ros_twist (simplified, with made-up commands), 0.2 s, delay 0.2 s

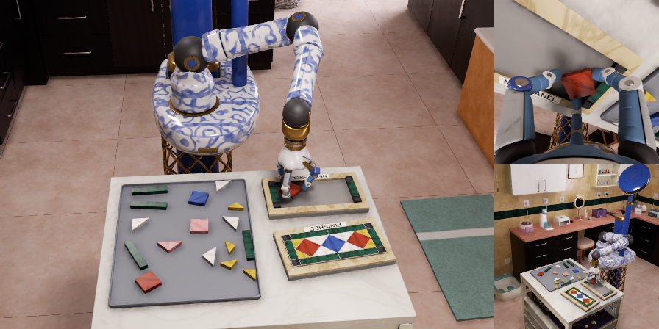R 408 273 865, 0 1 -100, 1 -100 -1, 53, tips 0 -34 147, 30 17 146, -31 18 146. Base. Camera 1767 32 2001, -79 6 -61, 7 100 1

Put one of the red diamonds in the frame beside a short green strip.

twist: {linear: {x: 0.001, y: 0.002, z: -0.016}, angular: {x: 0.00, y: 0.00, z: 0.00}}
gripper: {position: 0.038}
thumb: {thumb_x: 0.000, thumb_y: 0.000, thumb_z: 0.000}
index: {index_x: 0.000, index_y: 0.000, index_z: 0.000}
middle: {middle_x: 0.000, middle_y: 0.000, middle_z: 0.000}
cmd_vel: {linear: {x: 0.000, y: 0.000}, angular: {z: 0.00}}
